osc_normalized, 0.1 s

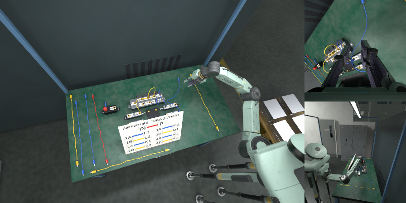R 776 238 242, 28 27 -92, -54 -75 -38, 27. Base. Camera 277 730 1189, 39 -18 -90, -27 -96 8

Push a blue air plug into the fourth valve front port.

[0.056, -0.013, -0.009, 0.020, 0.040, -0.111, 0.55, 0.000, 0.000, 0.000]
